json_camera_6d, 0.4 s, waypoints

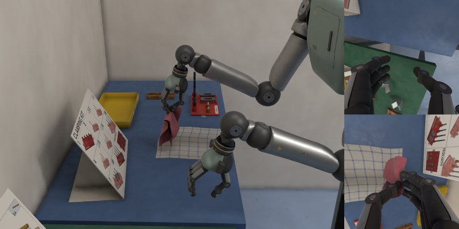R -10 -27 1593, -26 88 41, -96 -21 -16, 0, tips 0 -8 144, 23 5 146, 0 10 148, -23 5 146. L 97 227 1169, -31 85 42, 95 28 15, 50, tips 0 35 145, 23 -33 147, 0 -33 147, -23 -33 147. Base. Camera 1699, -2 -90 -43
{"right": {"position": [-0.010, -0.027, 1.593], "rotation": [0.054, 0.435, -0.899, -0.964, -0.212, -0.160], "gripper": 0.000, "thumb": [0.000, -0.008, 0.144], "index": [0.023, 0.005, 0.146], "middle": [0.000, 0.010, 0.148], "ring": [-0.023, 0.005, 0.146]}, "left": {"position": [0.097, 0.227, 1.169], "rotation": [-0.013, -0.442, 0.897, 0.949, 0.277, 0.150], "gripper": 0.050, "thumb": [0.000, 0.035, 0.145], "index": [0.023, -0.033, 0.147], "middle": [0.000, -0.033, 0.147], "ring": [-0.023, -0.033, 0.147]}, "base": [0.000, 0.000, 0.000]}

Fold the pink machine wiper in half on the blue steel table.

{"right": {"position": [-0.008, -0.036, 1.607], "rotation": [0.012, 0.434, -0.901, -0.964, -0.236, -0.126], "gripper": 0.000, "thumb": [0.000, -0.005, 0.143], "index": [0.023, 0.005, 0.146], "middle": [0.000, 0.005, 0.146], "ring": [-0.023, 0.005, 0.146]}, "left": {"position": [0.097, 0.227, 1.169], "rotation": [-0.013, -0.443, 0.896, 0.949, 0.277, 0.151], "gripper": 0.050, "thumb": [0.000, 0.035, 0.145], "index": [0.023, -0.033, 0.147], "middle": [0.000, -0.033, 0.147], "ring": [-0.023, -0.033, 0.146]}, "base": [0.000, 0.000, 0.000]}
